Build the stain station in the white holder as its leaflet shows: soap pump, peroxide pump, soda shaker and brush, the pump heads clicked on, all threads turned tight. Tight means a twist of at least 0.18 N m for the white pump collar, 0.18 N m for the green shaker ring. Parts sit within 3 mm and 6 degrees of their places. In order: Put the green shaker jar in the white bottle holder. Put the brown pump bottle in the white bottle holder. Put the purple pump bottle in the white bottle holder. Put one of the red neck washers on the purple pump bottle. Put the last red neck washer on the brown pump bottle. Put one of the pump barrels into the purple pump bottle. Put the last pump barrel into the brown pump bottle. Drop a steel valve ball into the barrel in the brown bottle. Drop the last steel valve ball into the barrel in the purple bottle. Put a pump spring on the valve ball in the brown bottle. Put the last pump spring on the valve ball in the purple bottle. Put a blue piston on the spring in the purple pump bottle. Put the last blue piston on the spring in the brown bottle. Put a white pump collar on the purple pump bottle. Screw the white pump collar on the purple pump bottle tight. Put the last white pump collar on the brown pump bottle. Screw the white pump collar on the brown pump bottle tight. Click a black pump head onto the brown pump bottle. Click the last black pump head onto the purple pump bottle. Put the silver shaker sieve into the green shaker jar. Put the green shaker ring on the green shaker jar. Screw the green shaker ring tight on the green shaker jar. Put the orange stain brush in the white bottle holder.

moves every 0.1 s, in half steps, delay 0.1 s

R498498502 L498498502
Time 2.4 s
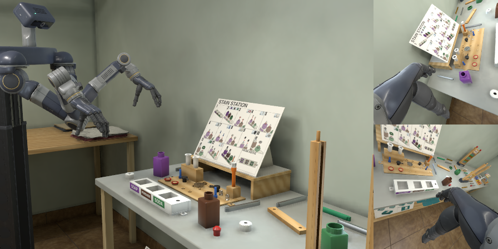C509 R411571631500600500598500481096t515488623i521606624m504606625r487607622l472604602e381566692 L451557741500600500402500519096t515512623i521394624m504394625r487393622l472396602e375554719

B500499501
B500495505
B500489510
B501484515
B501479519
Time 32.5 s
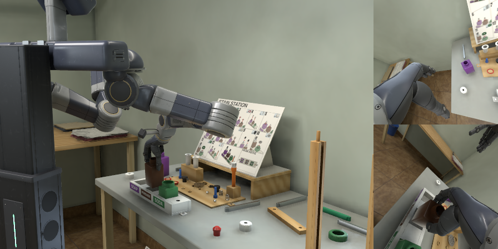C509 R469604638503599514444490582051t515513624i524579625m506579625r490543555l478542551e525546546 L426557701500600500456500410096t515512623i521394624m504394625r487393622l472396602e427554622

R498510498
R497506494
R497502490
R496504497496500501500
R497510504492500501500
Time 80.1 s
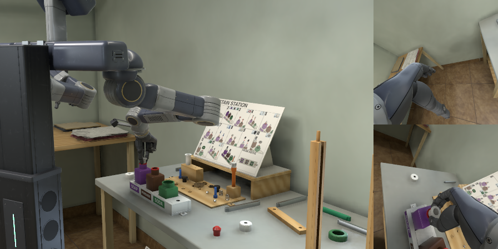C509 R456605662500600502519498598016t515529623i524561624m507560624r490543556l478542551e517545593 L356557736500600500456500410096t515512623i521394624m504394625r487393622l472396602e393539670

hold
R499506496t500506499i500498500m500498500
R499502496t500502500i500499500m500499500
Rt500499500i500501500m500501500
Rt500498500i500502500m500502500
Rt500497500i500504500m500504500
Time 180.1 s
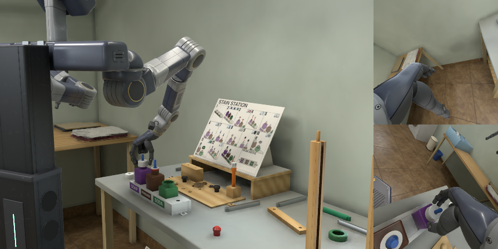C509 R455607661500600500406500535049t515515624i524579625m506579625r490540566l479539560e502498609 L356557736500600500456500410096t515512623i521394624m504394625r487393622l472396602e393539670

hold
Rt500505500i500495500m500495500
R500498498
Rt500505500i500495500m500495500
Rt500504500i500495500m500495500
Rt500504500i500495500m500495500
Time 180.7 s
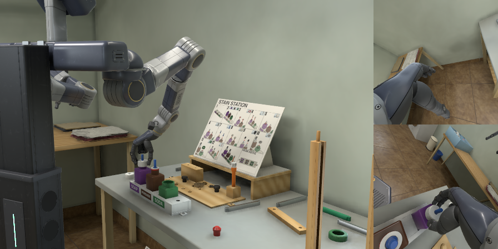C509 R455607661500600500406500535039t515519624i524573625m506573625r490540566l479539560e502498609 L356557736500600500456500410096t515512623i521394624m504394625r487393622l472396602e393539670

Rt500499500i500495500m500495500
Ri500495500m500500499
Rt501508499i499497500m500497499r500500499
Rt502521496i499495499m500493498r500500497l500500498
Rt502526494i499492498m500490497l501500497
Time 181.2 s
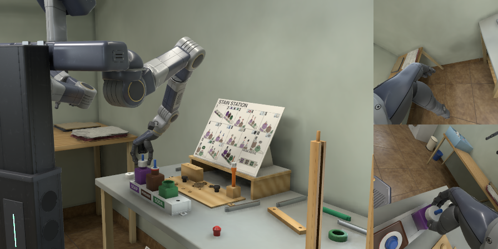C509 R455607661500600500406500535035t515519624i524569626m506570625r490540566l479539560e502498609 L356557736500600500456500410096t515512623i521394624m504394625r487393622l472396602e393539670

Rt502523494i499491497m500489496r500500497
Rt502523494i499488497m500487496r500500497l501501497
hold
Rt501524494m499486496r500500497l500500498
Rt502525493r500500497l500500498
Rt501515496i499493498m500492497r500500499
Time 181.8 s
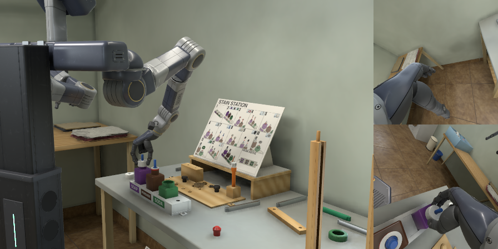C509 R455607661500600500406500535033t515522624i524569625m506570625r490540561l479540555e502498609 L356557736500600500456500410096t515512623i521394624m504394625r487393622l472396602e393539670

R500500498500498500500t500503500i500499500m501499500r500500501l500500501
Rt500499500i500501500m501501500e506510499
R500498498500500500500t500498500i500503500m500503500
Rt500498500i500504500m500504500
R500498498500494500500t500495500i500508500m500507500r500500501l501500501e508512499
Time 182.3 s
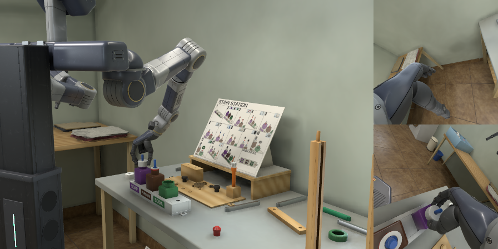C509 R455607661500600500406500535038t515519625i524571625m507572626r490540561l479539555e503498609 L356557736500600500456500410096t515512623i521394624m504394625r487393622l472396602e393539670

R500498498500490500500t500495500r500500502l500500502e510516499
Rt500497500i499505500r500501503l500500503
Rt500500499r500501503
Rt500501500r500500502
Rr500500502l500500502
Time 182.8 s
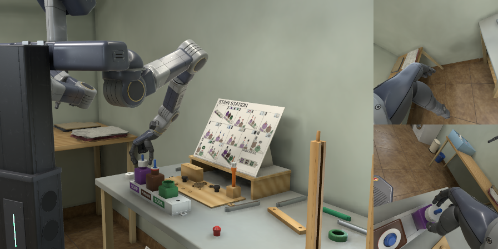C509 R455607661500600500405500531048t515515624i524578626m507578626r490541564l478539558e505500609 L356557736500600500456500410096t515512623i521394624m504394625r487393622l472396602e393539670

Rt500505500i500495500m500494500r500499502
hold
Rt500505500i500495500m500494500
Rt500504500i500494500m500494500
Rt499500500i500494500m500494500
Rt500499500i500494500m500499500
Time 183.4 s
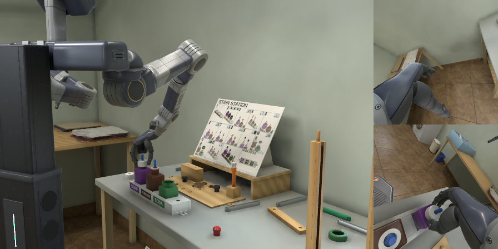C509 R455607661500600500405500531037t515519624i524572626m507572626r490540566l478539560e505500609 L356557736500600500456500410096t515512623i521394624m504394625r487393622l472396602e393539670

Rt500503500i500498500m499498499
Rt501515498i500496499m499494498r500501498l501500498
R502500498t502525494i499492497m499489496r500500497
Rt502528492i498488496m500487495l501500497
Rr500500497
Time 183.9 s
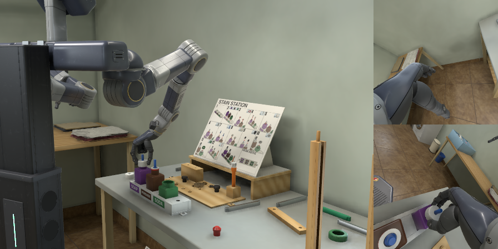C509 R455607661500600500405500531033t515521624i524569625m506569626r490540564l479539558e505500608 L356557736500600500456500410096t515512623i521394624m504394625r487393622l472396602e393539670

Ri498486497m500485495r500500497l501500497
Rr500500497
Rr500500497l500500498
Rr500500497l500500498
Rt501517496i499492498m499491497r500500499l500500499
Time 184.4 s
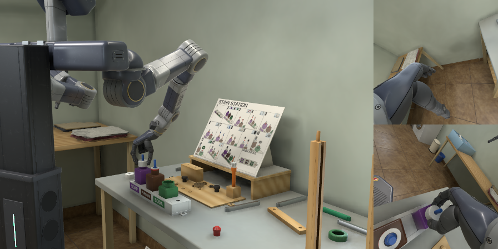C509 R455607661500600500405500531033t515521624i523568626m507569626r491540560l479539555e505500608 L356557736500600500456500410096t515512623i521394624m504394625r487393622l472396602e393539670

R500498498502498500500t500503500i500499500m500499500r500500501l500500501
Rt500499500i500501500m500501500e506506497
R500500498500500500500t500498500i500503500m500503500
R498500498500486500500t500497500i500504500m500504500e510524501
R497498496500444500500t500495500i500508500m500507500r500500501l501500501e515560508
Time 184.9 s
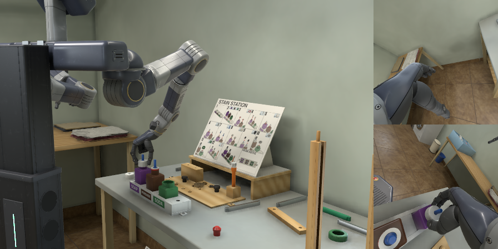C509 R455607661500600500404500529038t515518624i524570626m506571626r491540561l479539555e506502608 L356557736500600500456500410096t515512623i521394624m504394625r487393622l472396602e393539670

R500500498500410500500t500494500i500508500m500507500r500500502l500500502e503584524
R504502497500398498500t500497500l500499502
R502500498500396498500t500501500r500500502l500500502
R498496498500396500500r499500502l500500502e435546559
R497498496498396500500
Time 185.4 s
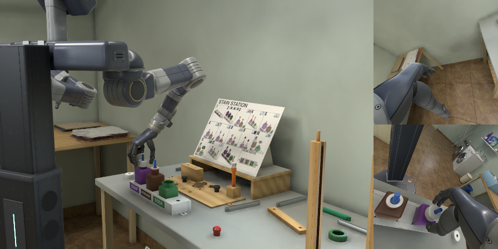C509 R455607661500600501415501447050t515514625i524579626m506579626r491540563l479539557e498518619 L356557736500600500456500410096t515512623i521394624m504394625r487393622l472396602e393539670

R499500494500396498500i500499500r500500502l500500502
R499498496500412500500r500500502
R500498498498452500500
R500498498500484500500
hold
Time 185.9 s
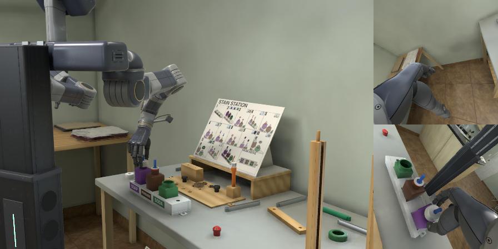C509 R455607661500600500469499405048t515515625i524578626m506579626r490540566l479539560e486521626 L356557736500600500456500410096t515512623i521394624m504394625r487393622l472396602e393539670

hold
hold
Rt500503500i500496500m500497500
Rt500505500i500494500m500494500
Rt500505500i500494500
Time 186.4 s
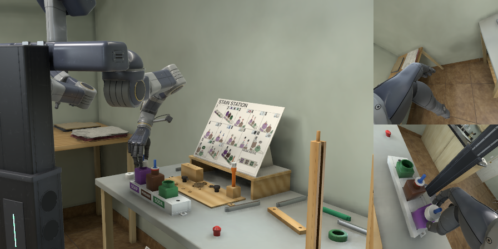C509 R455607661500600500470500405045t515516625i524576626m506577626r490540566l479539560e486521626 L356557736500600500456500410096t515512623i521394624m504394625r487393622l472396602e393539670

Rt500505500i500493500m500494500
Rt500504500i500493500m500494500
Rt500499500i500498500m500494500
Ri500499499m500497499
Rt500511498i499493498m500496498r500501499l500500499
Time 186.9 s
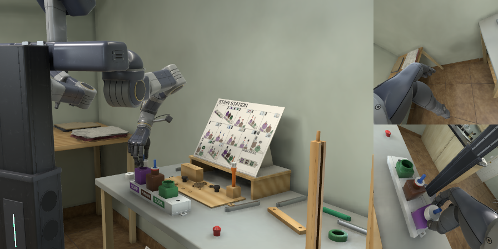C509 R455607661500600500469500405037t515518625i524570626m506569626r490540566l479539560e486521626 L356557736500600500456500410096t515512623i521394624m504394625r487393622l472396602e393539670

Rt501522495i499489497m500493497r500500497l501500497
Rt502530492i498485497m499489496
R499498496500504500500i498485496r500500497
R499500496500536500500m499488496r500500497l501500497
R501502496500576500500t503521495i498487497m500491497
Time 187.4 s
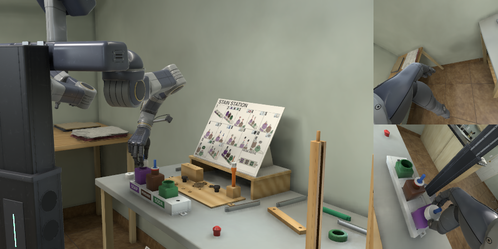C509 R455607661500600500465500406033t514521624i524569626m506569625r490540562l479539557e486521626 L356557736500600500456500410096t515512623i521394624m504394625r487393622l472396602e393539670

R501502496500598500500t503519496i498488497m500492497r500500497
R502500498500604500500t503522495i498487497m500491497r500501497l500500498
R502500498502606500500t503525493i498486496m500490496l500500498
R499502496502606500500t504528492i498485496m500489496r500501498l500501498
R499500496500604502500r500501498e553466440
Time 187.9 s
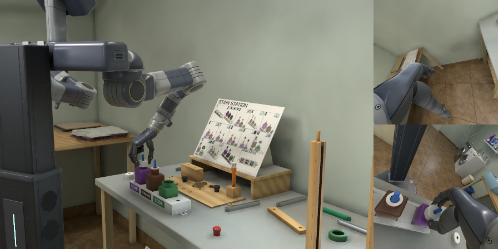C509 R455607661501600500402501481033t514521624i524569626m506568625r490541558l479539553e508517610 L356557736500600500456500410096t515512623i521394624m504394625r487393622l472396602e393539671

R499500496500604502500l500501499
R499502496502604500500t504527492r499501499l500501499
R499502496502602500500
R499500496500570500500
R499500496500528500500r500502499l500501499
